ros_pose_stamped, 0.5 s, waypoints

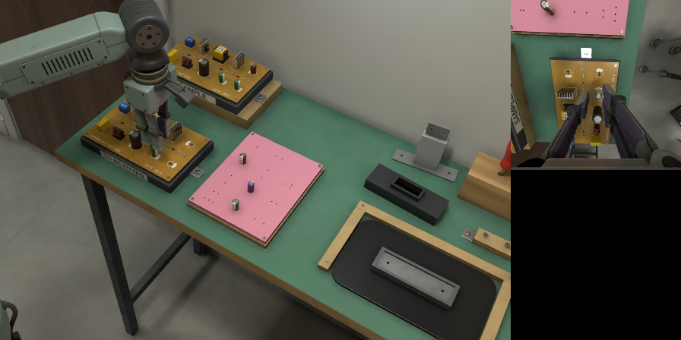R 688 220 949, 1 0 -100, -97 -25 -1, 22. Camera 250 -435 1728, 49 45 -75, 71 -71 4
pose: {position: {x: 0.6875, y: 0.2200, z: 0.9487}, orientation: {x: -0.790, y: 0.613, z: -0.003, w: 0.001}}
gripper: {position: 0.0223}

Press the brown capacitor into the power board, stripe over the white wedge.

pose: {position: {x: 0.7880, y: 0.1169, z: 0.9474}, orientation: {x: -0.780, y: 0.625, z: 0.001, w: 0.002}}
gripper: {position: 0.0221}
